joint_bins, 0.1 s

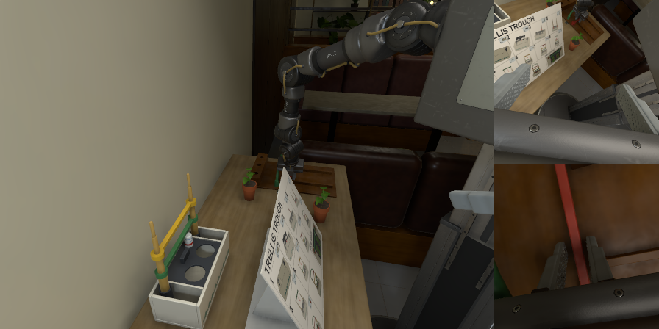R joints 11 72 -103 75 -18 -18 52, 4 -692 15, -29 -29 -91, -70 71 0, 25. L joints 71 38 -54 126 -65 27 -90, 359 52 517, -36 -76 -54, -93 26 25, 110. Torso joints 918. Camera 768 121 695, -48 -73 -49, -84 54 0

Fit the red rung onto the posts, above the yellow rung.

128 128 128 128 128 128 128 0 128 128 128 128 128 128 128 255 128
